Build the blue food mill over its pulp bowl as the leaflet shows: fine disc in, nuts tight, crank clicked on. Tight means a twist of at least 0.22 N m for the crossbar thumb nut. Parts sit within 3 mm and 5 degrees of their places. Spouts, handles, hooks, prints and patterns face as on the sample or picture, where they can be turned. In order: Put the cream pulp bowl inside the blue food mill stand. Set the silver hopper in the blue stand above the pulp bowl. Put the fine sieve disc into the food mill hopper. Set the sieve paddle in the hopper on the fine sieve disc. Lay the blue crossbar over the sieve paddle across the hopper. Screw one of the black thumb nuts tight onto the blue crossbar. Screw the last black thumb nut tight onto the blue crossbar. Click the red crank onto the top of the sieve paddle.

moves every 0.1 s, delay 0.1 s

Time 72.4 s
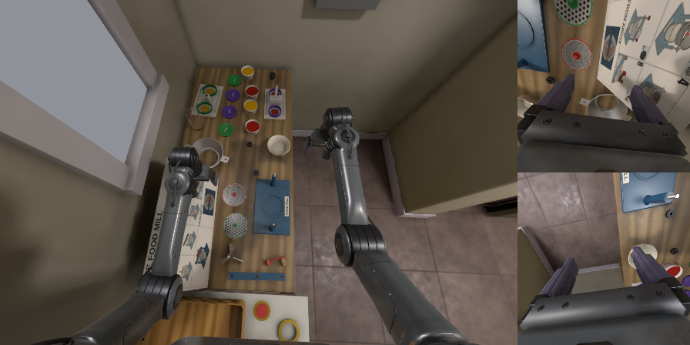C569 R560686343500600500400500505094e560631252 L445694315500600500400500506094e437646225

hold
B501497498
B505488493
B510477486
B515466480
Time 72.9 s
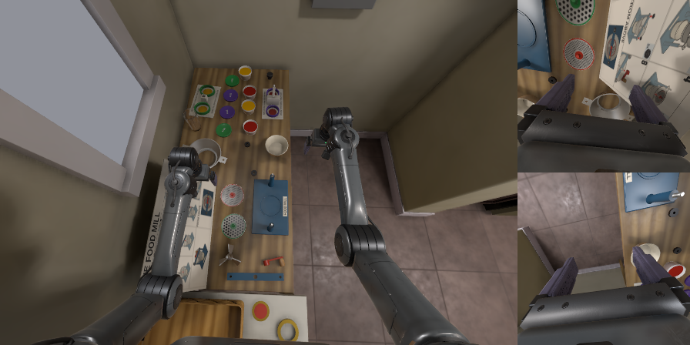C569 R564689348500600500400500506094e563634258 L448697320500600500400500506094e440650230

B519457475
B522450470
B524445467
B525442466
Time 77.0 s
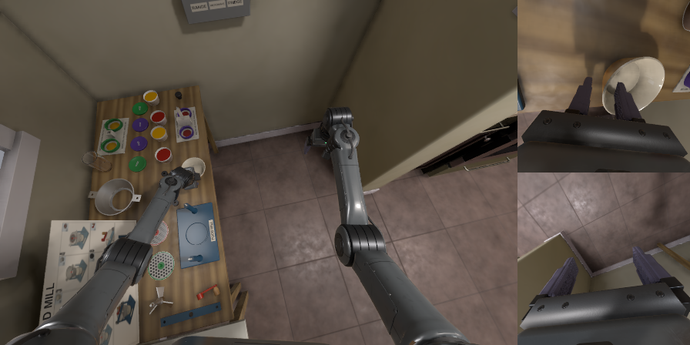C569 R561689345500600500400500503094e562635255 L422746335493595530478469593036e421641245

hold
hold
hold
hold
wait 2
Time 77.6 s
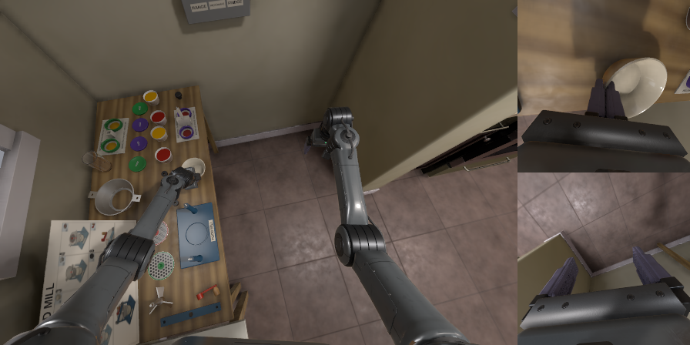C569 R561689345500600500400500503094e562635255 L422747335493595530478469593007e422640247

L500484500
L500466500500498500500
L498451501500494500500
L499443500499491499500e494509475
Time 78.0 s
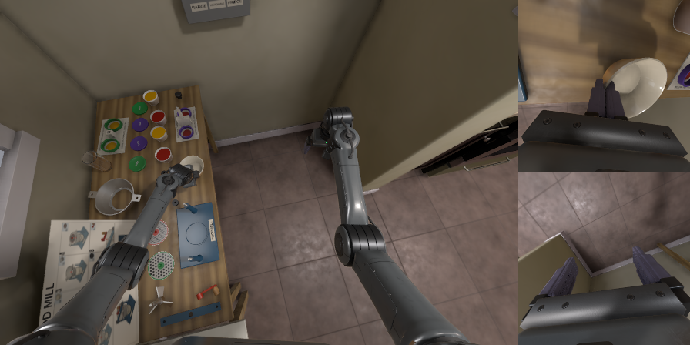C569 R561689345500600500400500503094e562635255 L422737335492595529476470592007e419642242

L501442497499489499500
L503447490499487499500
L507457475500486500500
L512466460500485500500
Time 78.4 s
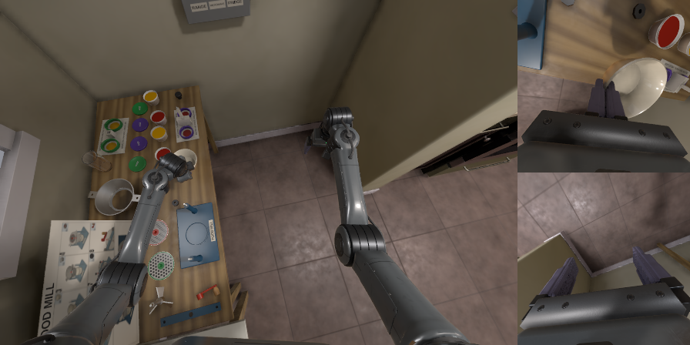C569 R561689345500600500400500503094e562635255 L423714331489596526459472587006e418646231

L515476449499485500500
L517482447499485500500
L517484446500485500500
L517484445500485500500
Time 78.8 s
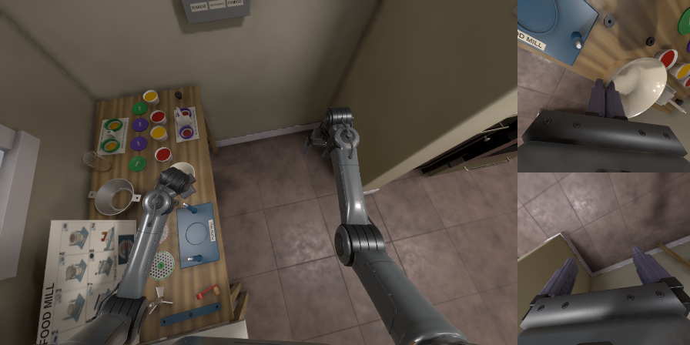C569 R561689345500600500400500503094e562634255 L430703309483596522440473576006e420650212

L517485445500485500500
L517486446500485500500
L516487448500486501500
L515492452500487501500
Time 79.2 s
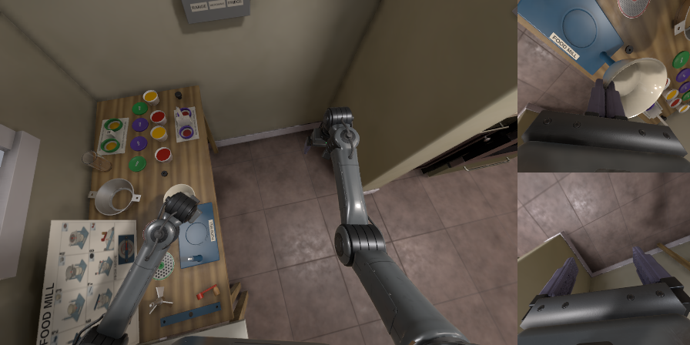C569 R561689345500600500400500503094e562635255 L437697285479596517425473560006e412647195

L512510463500488501500
L509528474500488501500
L504544486501487501500
L500554494501487501500
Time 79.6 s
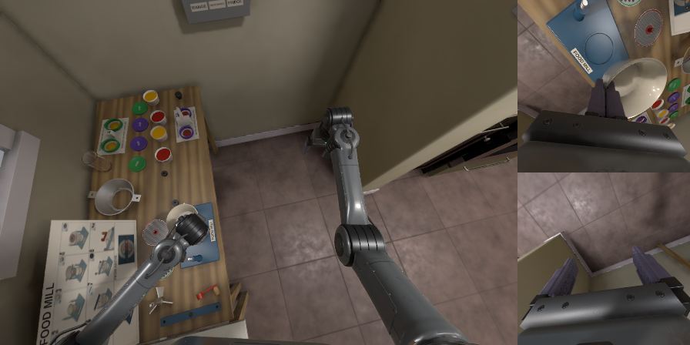C569 R561689345500600500400500503094e562635255 L442704271474596513415471545006e401641193

L499557498501488501500
L500554500502490501500
L499544500501494502500
L499532500
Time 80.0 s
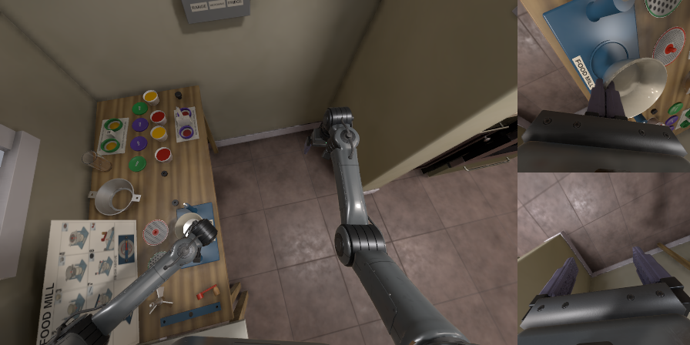C569 R561689345500600500400500503094e562635255 L442729270471595509409470529006e402643201

L500516500500499500500
hold
hold
L500499500501500501500
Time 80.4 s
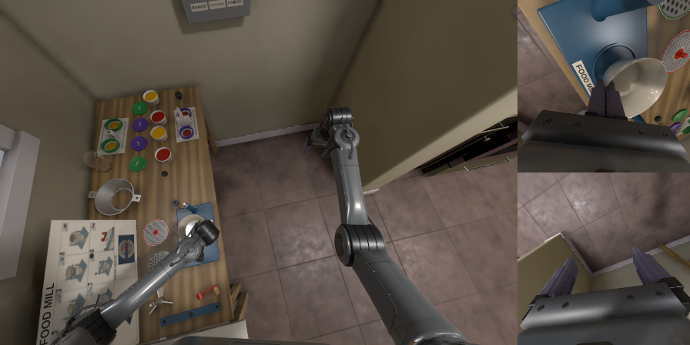C569 R561689345500600500400500503094e562635255 L442736270471595509409470528006e404644203

hold
hold
hold
hold
L500504495
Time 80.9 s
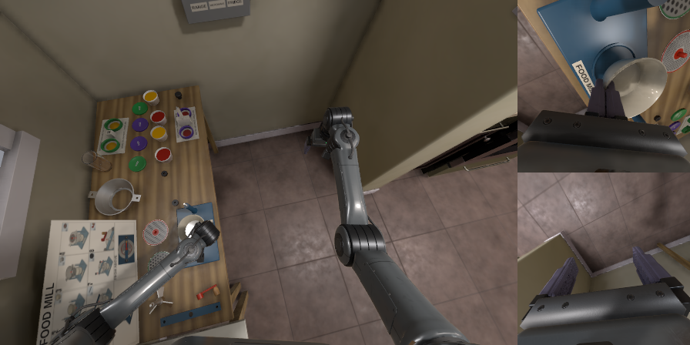C569 R561689345500600500400500503094e562635255 L442736270471595509409469528006e404644203

L500509491
L500509492500500501500
L500507496
L500506499
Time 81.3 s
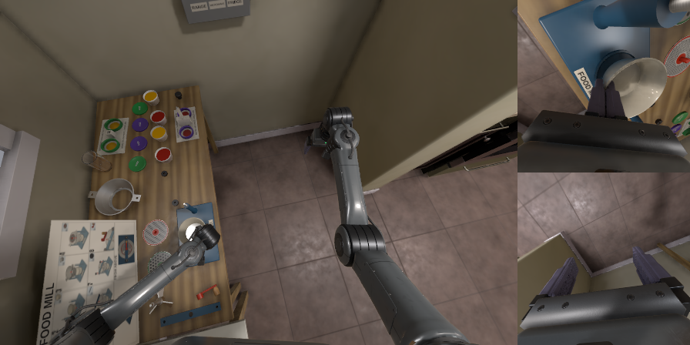C569 R561689345500600500400500503094e562635255 L442739267471595509409469528006e404644203

L500507500
L500507500
L500506500
L500503500
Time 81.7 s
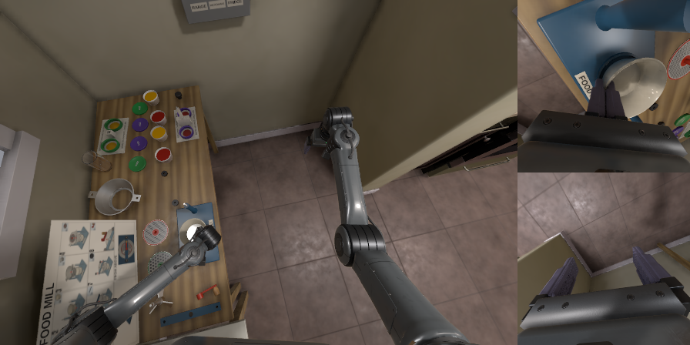C569 R561689345500600500400500503094e562635255 L442743267471595509409469528006e405645204

hold
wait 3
L500500500500500500529
hold
hold
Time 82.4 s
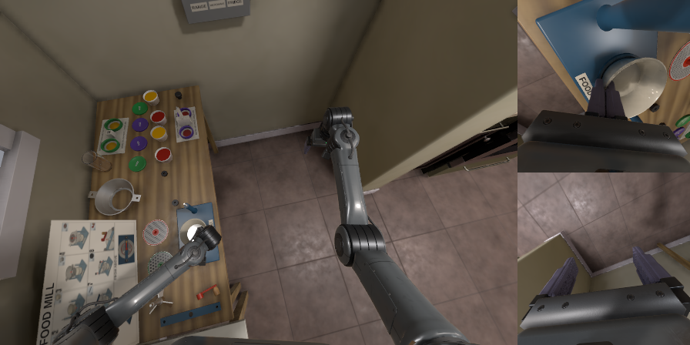C569 R561689345500600500400500503094e562635255 L442744266471595509409469528006e405645204

hold
hold
hold
L502492499500499500500
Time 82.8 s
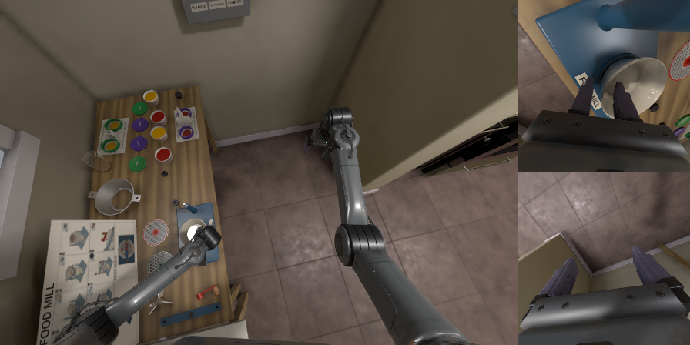C569 R561689345500600500400500503094e562635255 L442744266471595509409469528035e405645204

L507476498501497500500
L510465497504491499505
L508463498507484499500
L496471501509477498500
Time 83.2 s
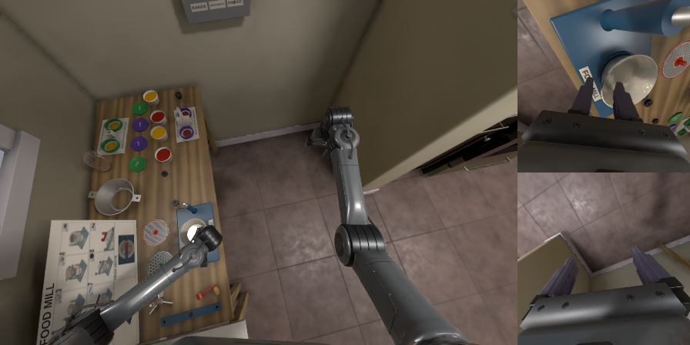C569 R561689345500600500400500503094e562635255 L445735266471595510407469521035e403644203

L478483507510472497500
L462492511513467496500
L451497516516460495500
L445499518518456494500
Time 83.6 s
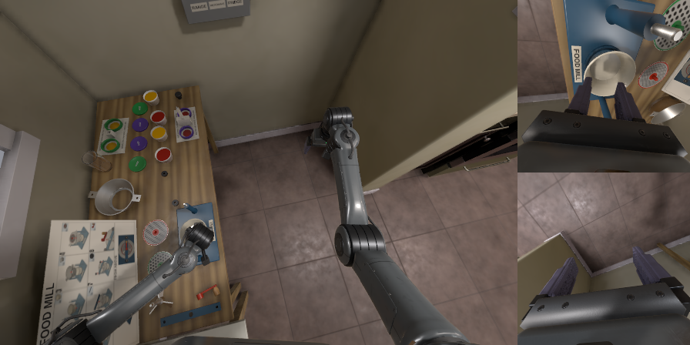C569 R561689345500600500400500503094e562635255 L436726268470595513406474477040e399641197

L443501518519455494500
L442501518519455494500
L441501519519454493500
L442502518520454492500e548513501
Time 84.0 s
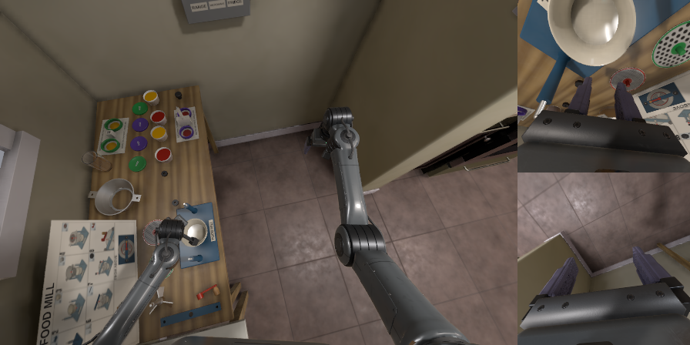C569 R561689345500600500400500503094e562635255 L411726276469593518443497418040e412644184

L442502518520455491500e545513514
L442502518520456490500e541513528
L443502519520456490500e534511539
L445502519520457490500e523508547
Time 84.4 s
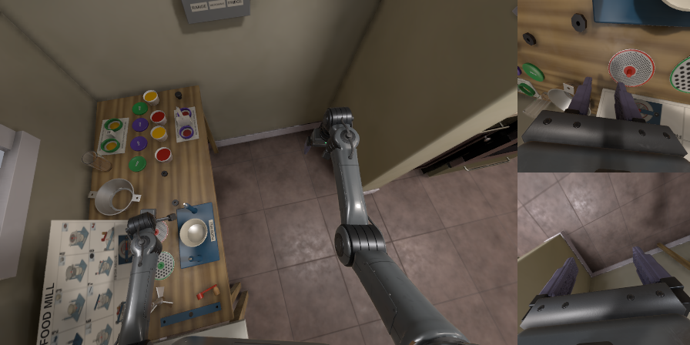C569 R561689345500600500400500503094e562635255 L385727283467592523510528404040e432650190

L445501520519459490500e511504552
L451501518515468491500e498500547
L461501515509482495500
L474500510504493498500
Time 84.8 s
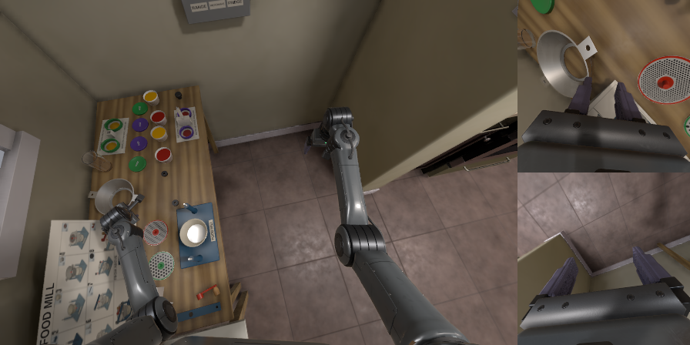C569 R561689345500600500400500503094e562635255 L361728290466590527565544437040e437652210

L490499506
hold
hold
L500500500
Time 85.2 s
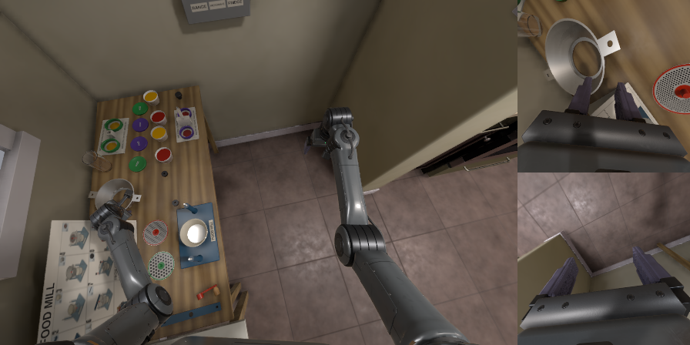C569 R561689345500600500400500503094e562635255 L354728293466590528569544443040e434651216

L498504502
L495511504
L492517507
L491521508
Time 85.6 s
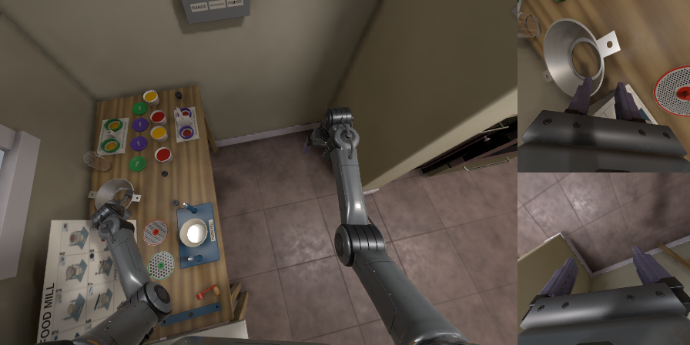C569 R561689345500600500400500503094e562635255 L353730294466590528569544443040e432651217

L491522508500501500500
L492521507
L493517506500500500460
L495513505
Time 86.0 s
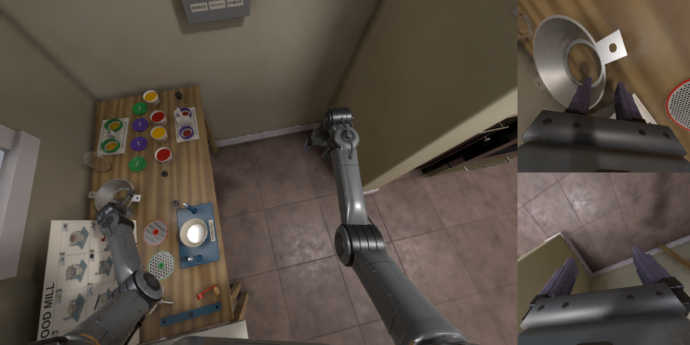C569 R561689345500600500400500503094e562635255 L349740297466590528569544442040e425649225

L497508503
hold
hold
hold
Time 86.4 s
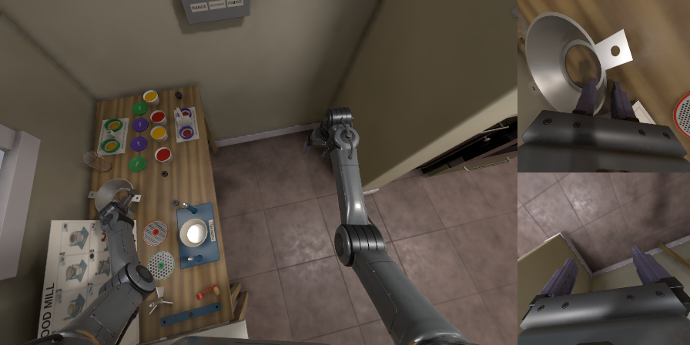C569 R561690345500600500400500503094e562635255 L347744298466590528569544443021e421647228

hold
hold
hold
L500487500
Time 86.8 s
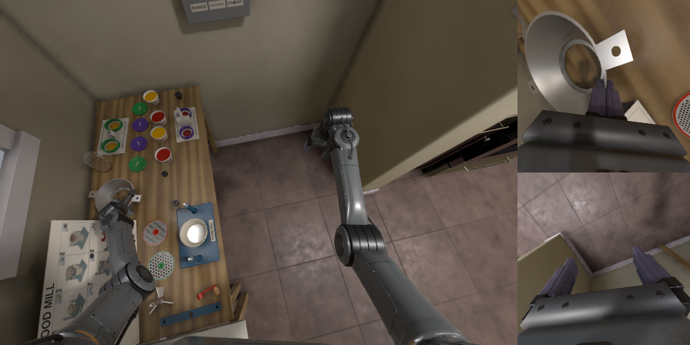C569 R561690345500600500400500503094e562635255 L348744298466590528569544443005e421647228

L500472500
L498459501
L499452501e513506482
L499448501
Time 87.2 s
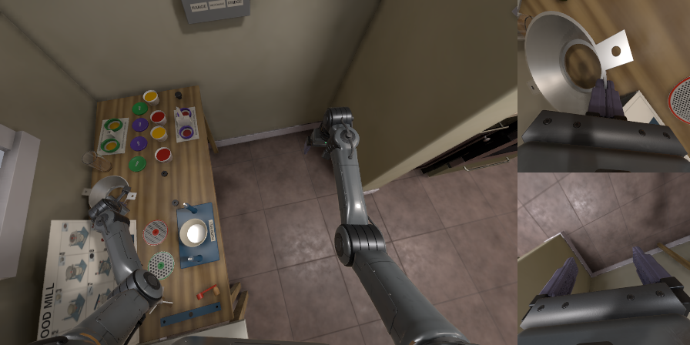C569 R561689345500600500400500503094e562635255 L348730298467590528569543442005e426649224

L499448501
L498449501
L498452501
L499461501
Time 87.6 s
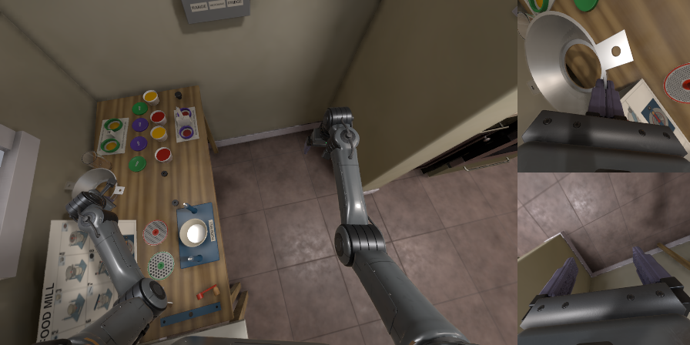C569 R561689345500600500400500503094e562635255 L348708298467590528569543442005e429651219

L499472501
L499484500
hold
L499499501501500501500
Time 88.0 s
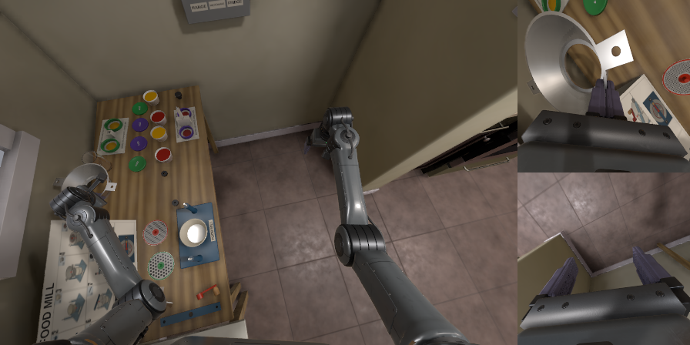C569 R561689345500600500400500503094e562635255 L348698298467590528569544442005e429651218

hold
B499501499
L500499500501500501500 B494502494
B484505483
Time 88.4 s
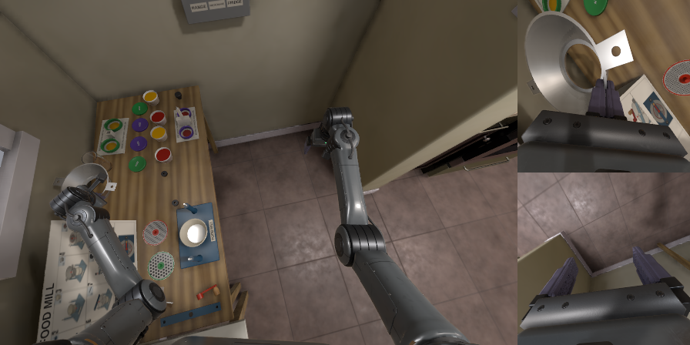C569 R561689345500600500400500504094e562635255 L348698299466590528569544442005e429651218

B472508470
B462511459
L499499499501500502500 B453514450
B447517442
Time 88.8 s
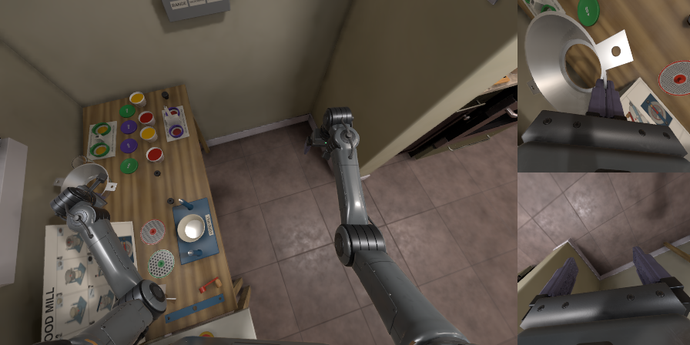C569 R562689342500600500400500506094e560634255 L348698300467590529567544441005e427650219

B442520437
B440520435
B440520434
L500499500 B443519437
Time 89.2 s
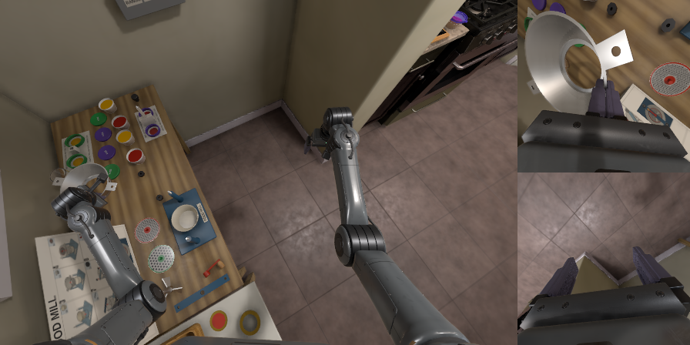C568 R561689343500600500400500508094e557634257 L346698306467589530566545439005e424651223

B447518442
B453515449
B461512457
B471509468
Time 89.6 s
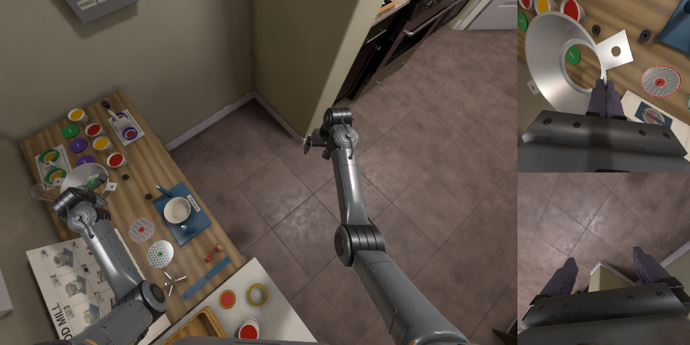C568 R564686347500600500400500505094e563631260 L350695304466589529567545441005e430647223

B482505480
hold
hold
hold
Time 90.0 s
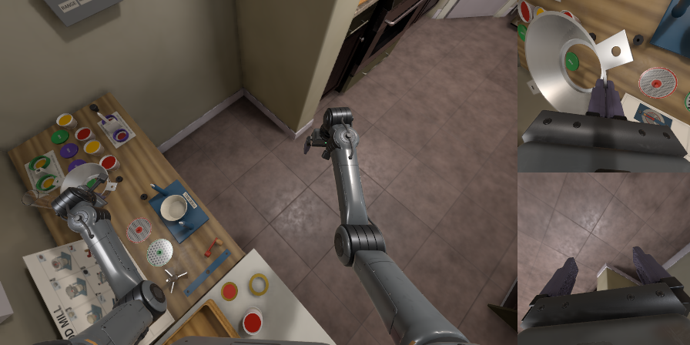C569 R563688346500600500400500505094e563633255 L349697302466589529568545441005e430649221

hold
hold
hold
hold
Le496500496
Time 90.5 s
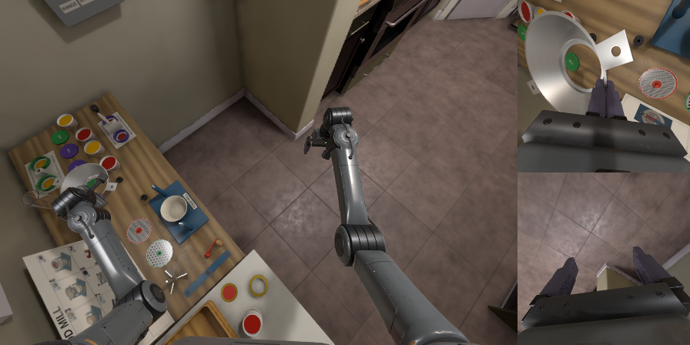C569 R562688346500600500400500505094e562633255 L349697302466589529567545441005e429650220

Le490500490
Le485499486
Le483498485
Le477497482
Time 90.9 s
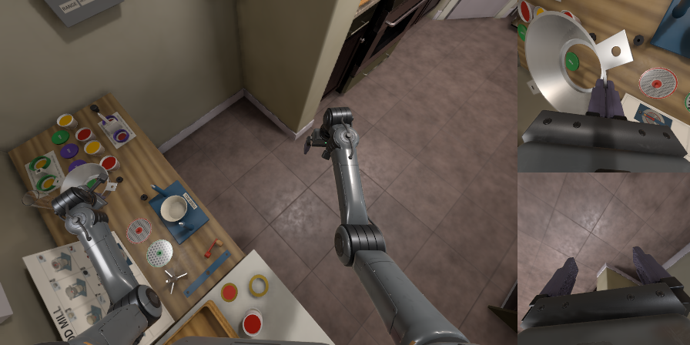C569 R562688345500600500400500505094e562633255 L348697302466589529567545441005e426649217

Le479497485
L504499500e480497484
L517497496500503501500e484498475
L529494489500506500500e508502478
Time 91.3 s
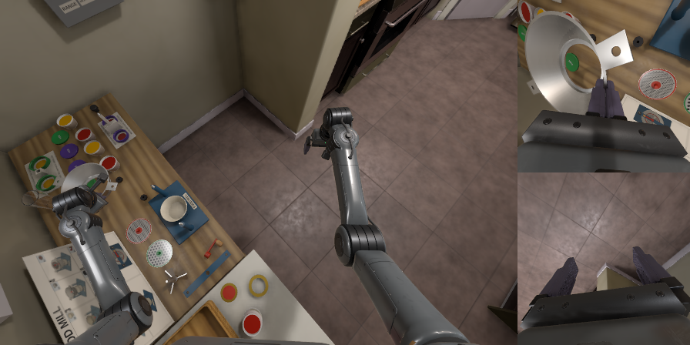C569 R563688346500600500400500505094e562633255 L350697303466589529568545442005e419649212

L546495489500512499500e527504480
L552494488499517500500e533504480
L553492486499518500500e536502482
L554492486499519500500e537500483
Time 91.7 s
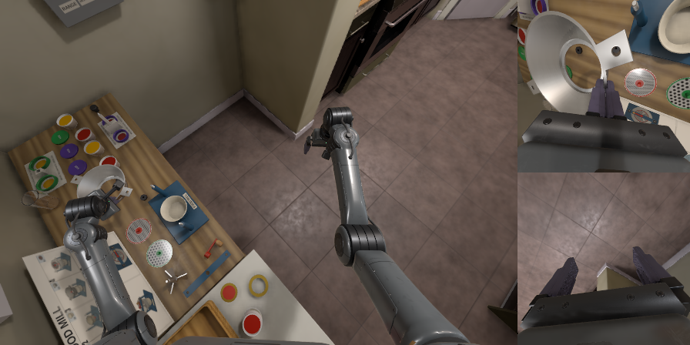C569 R562688346500600500400500505094e562633255 L367695297472590533557543430005e428650202

L555493487500519500500e533497481
L555497487501519500500e528495478
L552505487501518500500e518493472
L548516489502518500500e503491466
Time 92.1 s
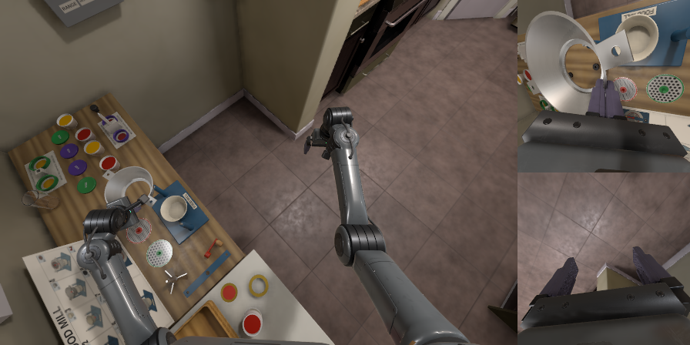C569 R562688346500600500400500505094e562633255 L391692291484591539534542416005e443649193

L536530492503517501500e489490468
L524539494502515501500e483492476
L513537496502509501500e485495488
L504528499502504501500e490498496
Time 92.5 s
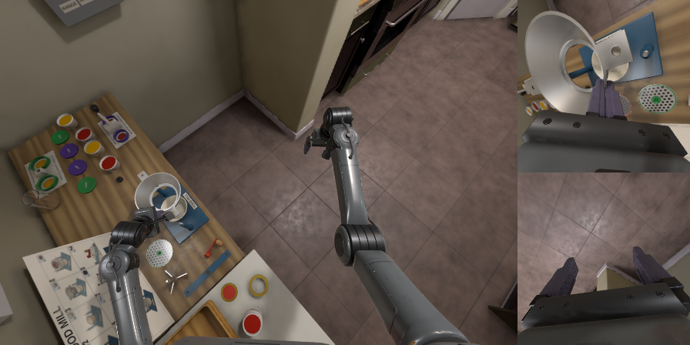C569 R562688346500600500400500505094e562633255 L408704287494590543512543411005e440645180

L501515500e495500500
L500504500501500500500e498500501
Le499499500
hold
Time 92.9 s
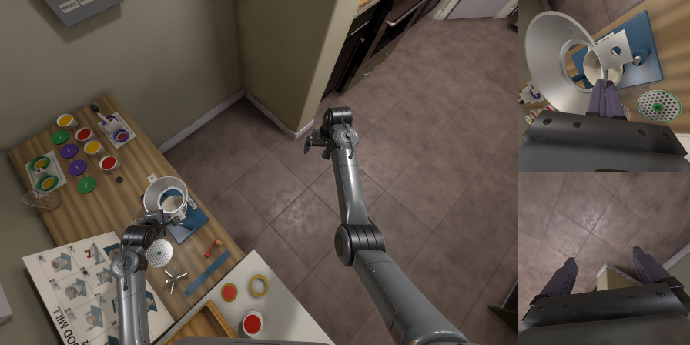C569 R562688346500600500400500505094e562633255 L409713287495590544509544411005e438645179

hold
hold
L500498501
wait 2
L499499499
L498500493
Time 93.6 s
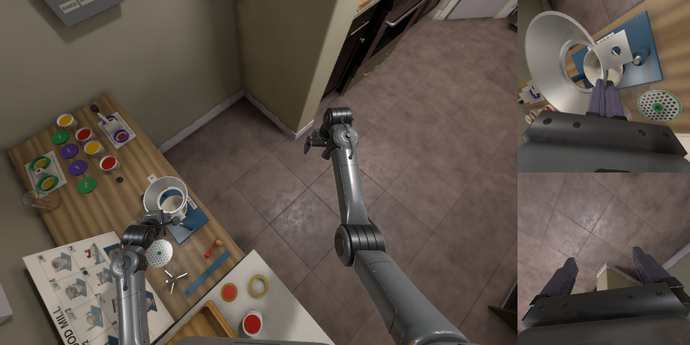C569 R562688346500600500400500505094e562633255 L409712287495590544509544411005e438645179

L497501486501499499500
L497503486
L497505491501499500500
L498506496
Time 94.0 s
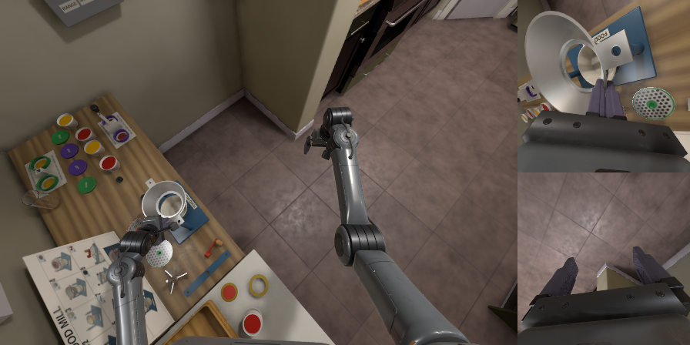C569 R562688346500600500400500505094e562633255 L408714282495590544510544411005e439644176

L500506498
L500506499
L500507500
L500507500
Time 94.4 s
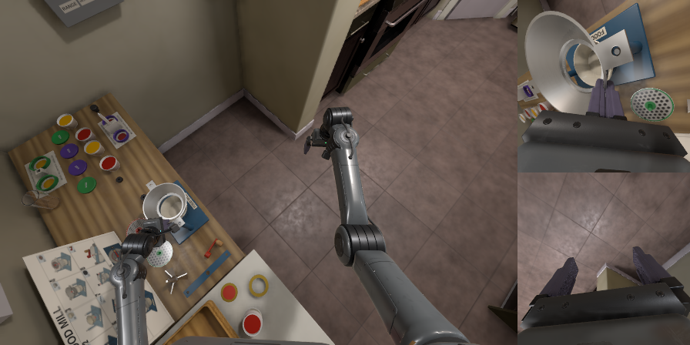C569 R562688346500600500400500505094e562633255 L408717281495590544511544411005e439644175

L500507501
L499507501
L499507500
L500507500
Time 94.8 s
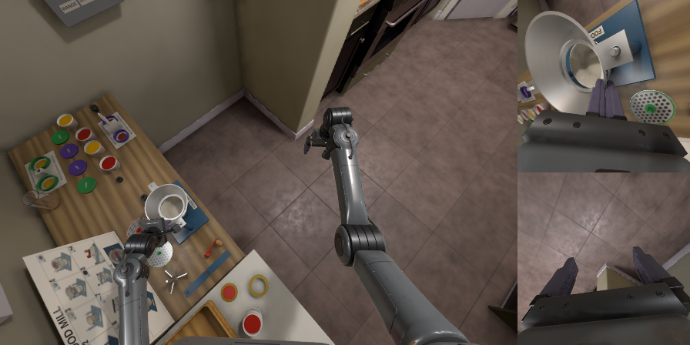C569 R562688346500600500400500505094e562633255 L408721281495590544511544411005e438644176

L500507500
L500504501
hold
hold
